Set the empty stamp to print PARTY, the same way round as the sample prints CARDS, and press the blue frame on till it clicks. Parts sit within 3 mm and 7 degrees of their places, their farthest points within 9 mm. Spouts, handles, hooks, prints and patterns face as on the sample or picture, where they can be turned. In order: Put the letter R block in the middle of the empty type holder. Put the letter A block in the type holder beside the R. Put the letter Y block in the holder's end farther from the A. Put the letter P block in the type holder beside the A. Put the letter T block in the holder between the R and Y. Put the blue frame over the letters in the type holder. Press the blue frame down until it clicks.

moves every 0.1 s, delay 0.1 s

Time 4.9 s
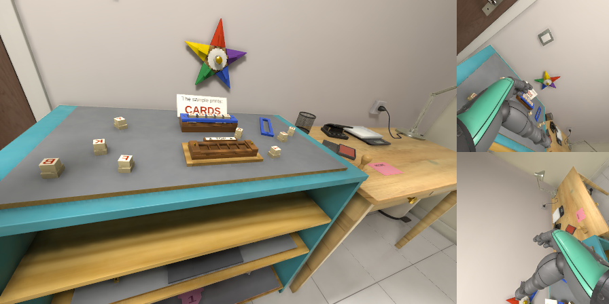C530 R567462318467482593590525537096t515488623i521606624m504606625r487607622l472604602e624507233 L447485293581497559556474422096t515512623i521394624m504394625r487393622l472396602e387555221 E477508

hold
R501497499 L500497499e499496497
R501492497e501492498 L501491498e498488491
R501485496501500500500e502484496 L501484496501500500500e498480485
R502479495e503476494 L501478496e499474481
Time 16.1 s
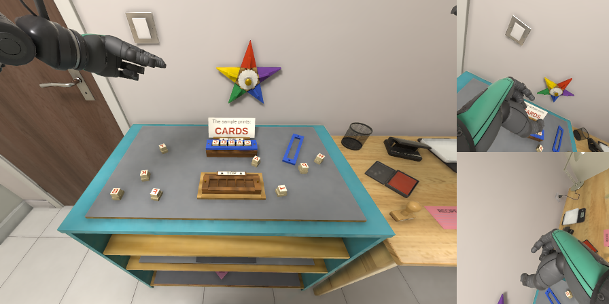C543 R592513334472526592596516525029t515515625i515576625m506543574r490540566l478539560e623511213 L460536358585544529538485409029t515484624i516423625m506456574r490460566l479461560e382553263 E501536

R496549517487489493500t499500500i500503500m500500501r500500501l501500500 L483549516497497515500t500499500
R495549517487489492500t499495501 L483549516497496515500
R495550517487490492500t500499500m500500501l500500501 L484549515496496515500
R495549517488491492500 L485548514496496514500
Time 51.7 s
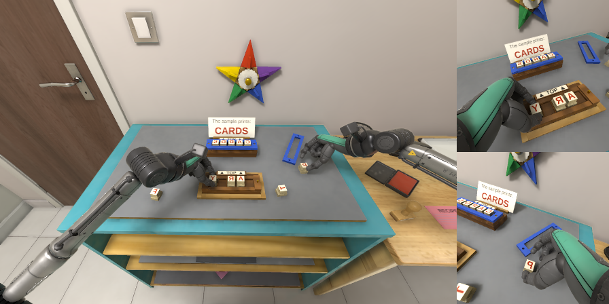C543 R564605351454589497493500600021t515521624i515571626m506544574r490540566l478539560e620558250 L488604333547588499498500400010t515471625i515438626m507455563r490457556l478458551e406592254 E501536

R500513500t500503500i500494500 Lt500502500i500498499
R500508499t500504500i500493499 Lt500502500i500497500
R500503499t500504500i500493499 Lt500508500i500491500m500502503r500501502l501502502
Rt499504500i500494500 Lt500511500i500488500m500501503r500502506l500501503
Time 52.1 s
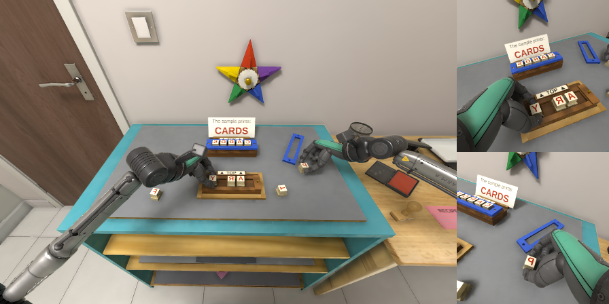C543 R564610351455589496493500600014t515525624i515564625m506544574r490540566l478539560e620560250 L488604333547588499498499400013t515473625i515435626m507455563r490457556l478458551e406592254 E501536

Rt500504500 L500496500t500508500m499502507r500501505l501502505
Rt500504500i501495500 L500493500m499501507r500501503l500501504
Rt500504499i500496498 L499490501500502502500m499500506r500500502
R500500500t501509498i502491497m500500498r500500498l501501498 L497489501500506504500m500499504r500500502l500500502
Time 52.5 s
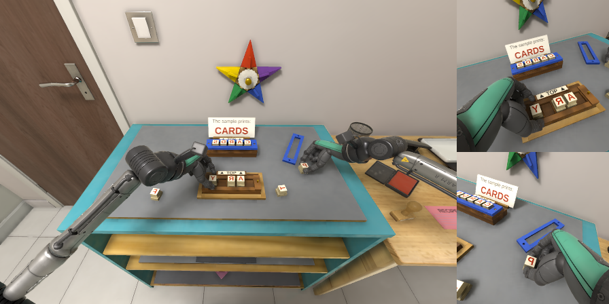C543 R565610351455589497493500600009t515527625i516560626m506544574r490540566l478539560e620560250 L488602333547588499498499400027t515482625i515424626m506457571r490459562l478460556e406592256 E501536

Rt501514496i502487495m500500497r500500497 L495490502500509506500r500500502
Rt501514496l501501497 L494492504501512508500m500500502r500500502l501500502
R499496500t501515496i502486495m500500497r500500497 L494495504502514509500r500500502
R496493498m500500497r500500497l501500498 L493497504502516510500
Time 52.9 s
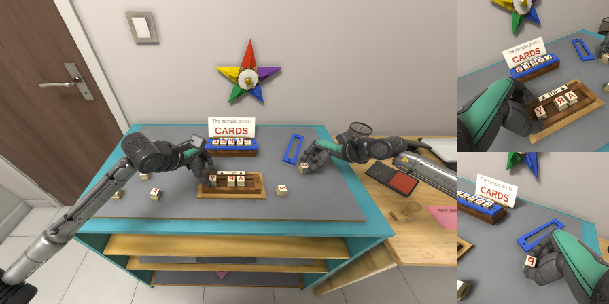C543 R564610351455589497493500600008t515529624i516559625m506544571r490541563l479540557e620560250 L486599334537593493483500401028t515483625i515424626m506457574r490459564l479461559e404587261 E501536

R487488495500501500500m500500497l500500498 L493497504502516510500r500501501
R477484491m500500497r500500497l500500498 L493498504503516510500r500501501
R466482486500502500500 L493498503504516509500
R457482483500503500500m500500497r500501497l500501498 L492498503505515509500
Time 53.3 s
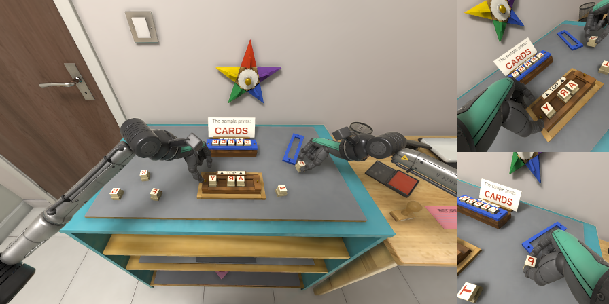C543 R558604349455589497494500600008t515529624i516559625m506544568r490540560l479540554e620558250 L482598336521597490461499408027t515483625i515424626m506457574r490460566l479461559e403583266 E501536

R451483481500503500500 L492499503505515509500
R449485480499503500500m500500497r500501498l500501498 L493499503505516509500
R448489480499503501500 L493498503506516509500
R449492480500503501500 L492499502507515508500
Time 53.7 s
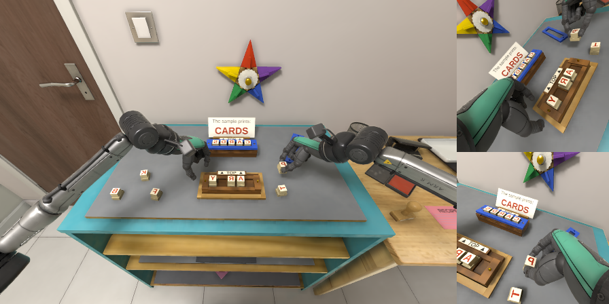C543 R537598341455589499499500600008t515529624i516559625m506544565r490541557l478541552e617562255 L479598337506600495441499419027t515483625i515424626m506457574r490460566l479461559e401579269 E501536

R454496482m500501498r500501499l500501499 L492499502507515507500
R462499485500502500500 L492499502507516507500
R475501490 L492499502508516507500
R486501494 L492499502508515506500
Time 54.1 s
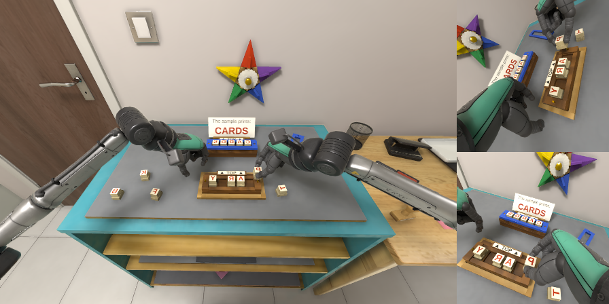C543 R519597334454589501502500600008t515529624i516559625m506545562r490542556l478542551e610569261 L475598339495600505424500435027t515483625i515424626m506457574r490460566l479461559e398576269 E501536

L492499502509515506500
R499500499 L492499502509516506500
R500500500 L492500501509516505500
L491500501509516504500
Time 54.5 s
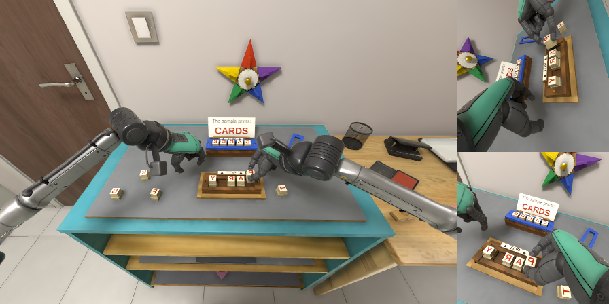C543 R517597333454589501502500600008t515529624i516559625m506545562r490542556l478542551e609570261 L471597340489597520411500454027t515483625i515424626m506457574r490460566l479461559e395574267 E501536

L491500501510515504500
L491500502510515503500
L492501502509514502500
L493501501507512502500
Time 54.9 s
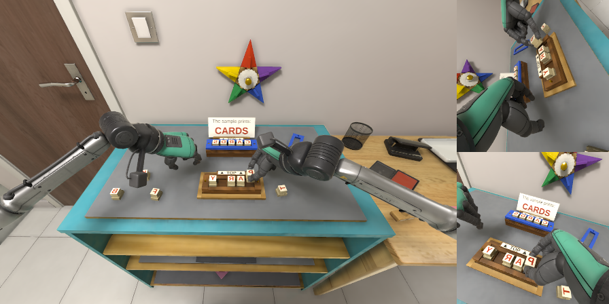C543 R517597333454589501502500600008t515529624i516559625m506545562r490542556l478542551e609570261 L468597342491593536403500475027t515483625i515424626m506457574r490460566l479461559e390571263 E501536

L495501500505508501500
R500500500500501500500 L496500501503505500500
L498500500502502500500
L500500500
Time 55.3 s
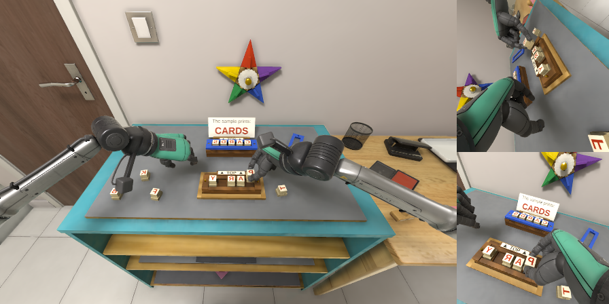C543 R517597333454589501503500600008t515529624i516559625m506545562r490542556l478542551e609570261 L466598342494590544401500485027t515483625i515424626m506457574r490460566l479461559e388570261 E501536

hold
hold
R500501500
R500502501501500500500
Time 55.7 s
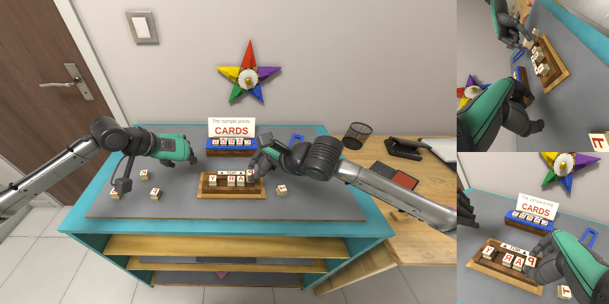C543 R517597333454589501503500600008t515529624i516559625m506545562r490542556l478542551e609570261 L466598342494590544401500485027t515483625i515424626m506457574r490460566l479461559e388570261 E501536

R500505501t502515496r500501499
R500508501501501500500
R501510500
R501510500
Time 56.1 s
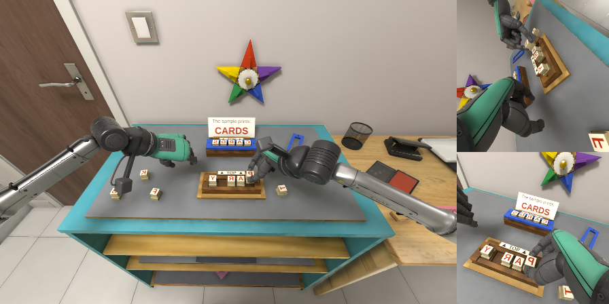C543 R517600334454589503504499600008t515529624i516559625m506545562r490543556l478542551e609571260 L466598342494590544401500485027t515483625i515424626m506457574r490460566l479461559e388570261 E501536

R500509500
R500507500
R500506500
R500505500
